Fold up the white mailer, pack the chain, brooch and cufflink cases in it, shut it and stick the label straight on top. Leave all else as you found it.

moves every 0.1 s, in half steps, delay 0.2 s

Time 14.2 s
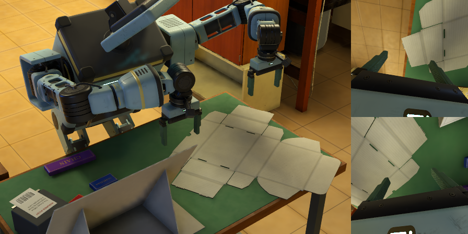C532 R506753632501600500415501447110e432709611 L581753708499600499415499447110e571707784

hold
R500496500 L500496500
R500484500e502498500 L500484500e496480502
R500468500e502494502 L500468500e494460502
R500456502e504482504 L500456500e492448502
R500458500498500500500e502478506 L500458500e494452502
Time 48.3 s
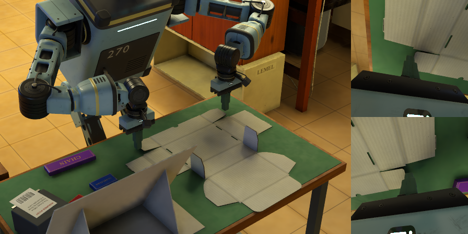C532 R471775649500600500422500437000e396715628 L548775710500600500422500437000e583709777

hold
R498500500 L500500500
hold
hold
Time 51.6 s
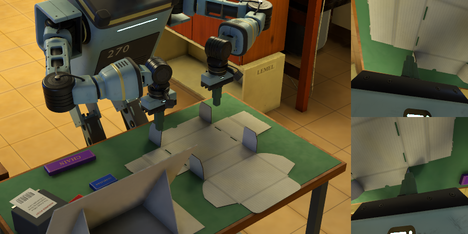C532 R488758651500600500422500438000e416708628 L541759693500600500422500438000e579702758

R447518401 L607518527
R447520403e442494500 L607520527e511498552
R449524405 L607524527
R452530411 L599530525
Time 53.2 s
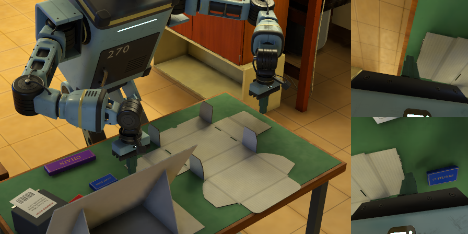C532 R468775613500600500422500438000e392711628 L581775703500600500422500437000e584707779

R500518500 L500518500
hold
hold
R508506506 L494508496
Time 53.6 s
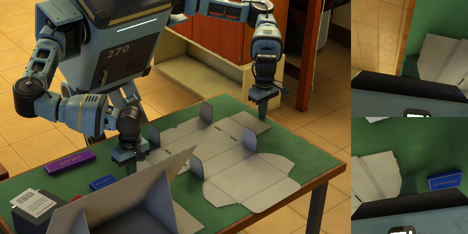C532 R468779612500600500422500438000e393713628 L581779702500600500422500437000e583709777

R514504510 L488506492
R520502515 L480504485
R518500514 L480502485
R512500510 L486502490
L492502494
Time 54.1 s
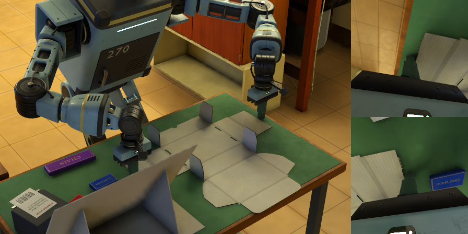C532 R470779614500600500422499438000e394714628 L580779701501600501422501437000e583709776

hold
R506500504
R506498504
R506492504 L494496496
R506484504 L494488496
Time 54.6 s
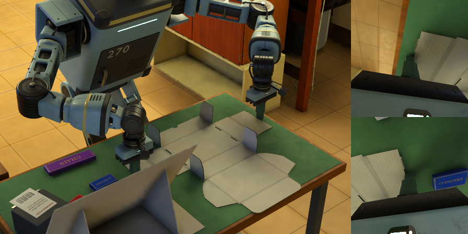C532 R470779614499600499422499438000e395714628 L579779701501600501422502437000e583710775

R508472506 L492476494
R512464508 L490466492
R516462512 L486460488
R518462514 L482460486
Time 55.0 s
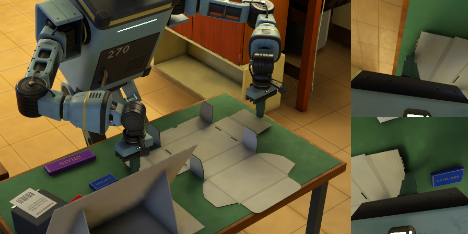C532 R471775615499600499422499438000e395713628 L579776700501600501422502437000e583709775

R522464517 L476462483e500476490
R522470517 L478468483e498484486
R506494504 L494494496e500498500
R488522490 L512524510e502510514
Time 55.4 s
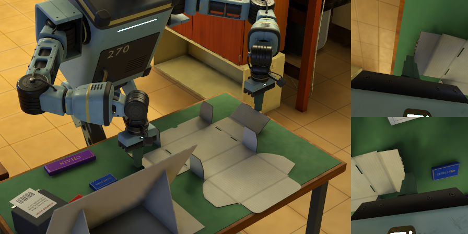C532 R473767617499600500422499438000e397710627 L576767698501600501422501437000e583705774

R476542483 L522542517
R478544485 L522542517
R486542490 L514542510
R494536496 L506538504
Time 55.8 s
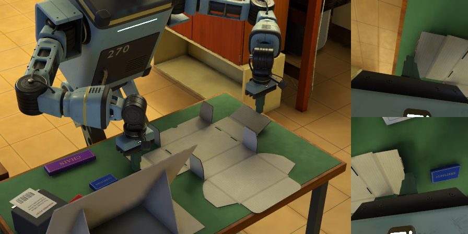C532 R471772615499600500422500438000e395711627 L578772700500600501422501437000e583706775

R500524500 L500524500
hold
hold
hold
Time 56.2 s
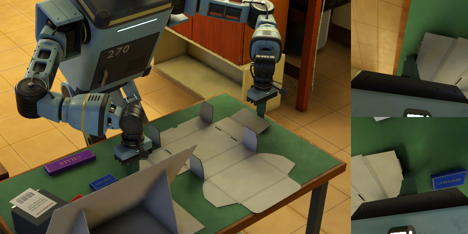C532 R470778614500600500422500438000e394714628 L580779701500600501422501437000e583709776

hold
R502500502 L496500498
R506496506 L492496494
R508478506 L492478492
R508458506 L492458494
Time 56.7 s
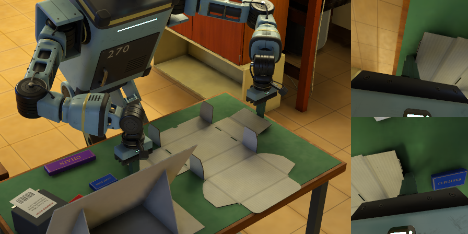C532 R470778614500600500422500438000e394714628 L579779701500600500422500437000e583709776

R514444510e506472494 L486442490
R520436515 L482436486
R526436519 L477436479
R531440523 L471442477
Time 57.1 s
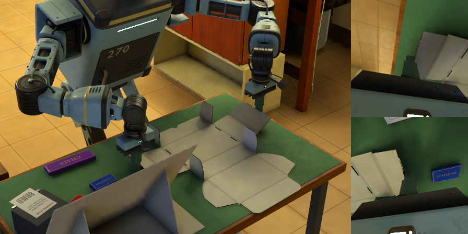C532 R472769616500600500422500438000e395710627 L577769699500600500422500437000e583706775

R535446527 L465446473e495472470
R541450531 L461450467
R549456537 L451456461
R557464544 L443466456
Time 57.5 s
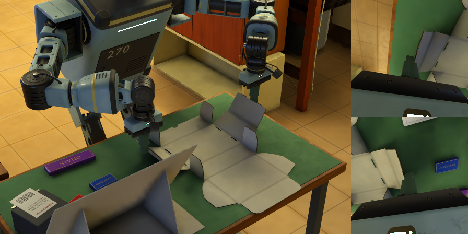C532 R479756621500600500422500438000e401706626 L570757694500600500422500437000e583701770

R565478550 L437478450
R569496552500500498500 L433494446
R567516552 L433514446498500500500
R563532548 L437534450
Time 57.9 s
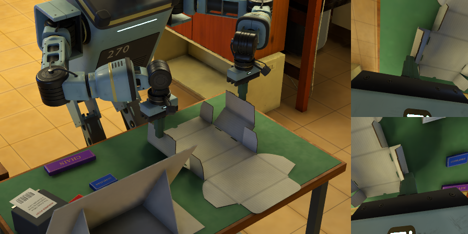C532 R491749631500600500422500438000e413703627 L558750684500600501422500438000e579697759

R551548541 L449550461
R537554529 L463554471
R520538517 L480536483
hold
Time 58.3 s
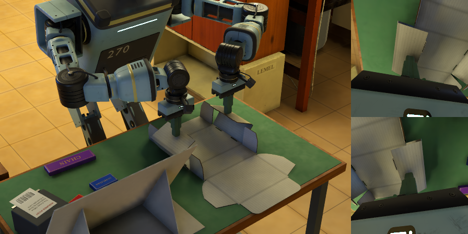C532 R502755640500600500422500438000e426706629 L546756675500600500422500437000e573701746

hold
hold
hold
R498464498 L508468506e506476508
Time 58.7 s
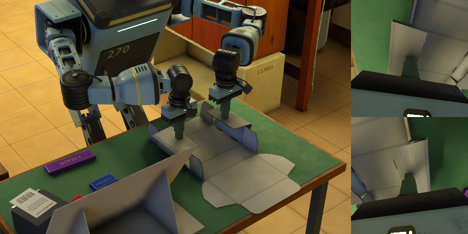C532 R505760642500600500422500438000e428708630 L544760673500600500422500437000e572703744

R500432500502504500510 L516436514500496500512
R510438508512522498500 L509434524500480500500
R517472520524540499517 L499458532500460502529
R525500527532554497500 L489482530500444504500
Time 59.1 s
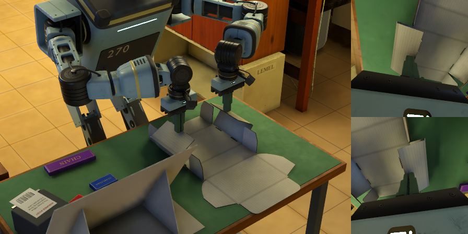C532 R505751642501600501420501440010e428704630 L546752675500600500424500435004e573698746

R531518529536560495511e500526502 L479502531500434504521
R533526529536564495500 L475512533500430504500
R533524529536564495511 L475512533500428504521
R535524531536564495500 L475512533500428504500e509502520
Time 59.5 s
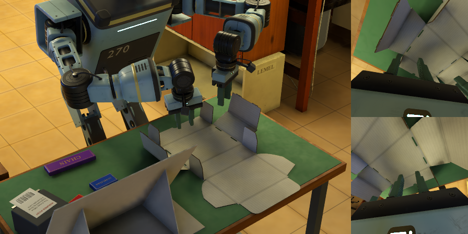C532 R511751648508597524403514478031e429707631 L543749682498600500457499409046e576697751

R535524527536564495512 L473514531500428504521e509500520
R535524527536564495500 L475512531500428504500
R537524525536564495511 L475514531500428504520
R537522525536562495500 L477514529500428504500
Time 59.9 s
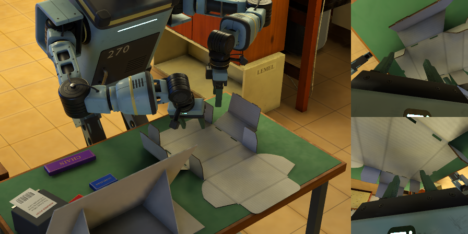C532 R518756654527587541406515530054e427716631 L537752688496600498510499400081e578698755

R539524525534560495505 L479518527500432504507
R545536531528550497500 L483532522500452504500
R555550540520534497500 L490548516500474502500
R565564550510518498500 L496560508500490500500
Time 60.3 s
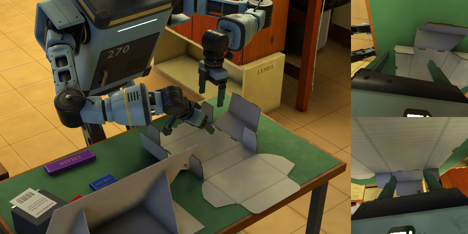C532 R527762660549574545429504570070e422726633 L532755695495600496556500417102e579700759

R565572552 L498564502e498524500
R543560535 L500564500
R518540514 L500556500
R504526504 L498536500
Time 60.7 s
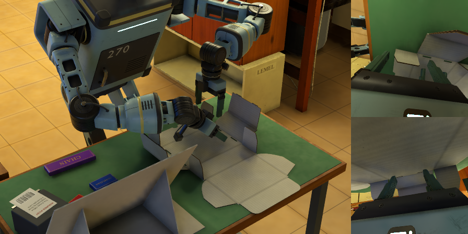C532 R540775670555571544438499578070e430734640 L531768696495600496563500422102e579706760

hold
hold
hold
hold
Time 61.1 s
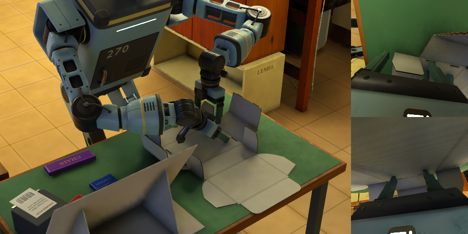C532 R541776670557570544438501579070e432736641 L531774696495600496562500422102e579710760

hold
hold
L504502498
L506502498
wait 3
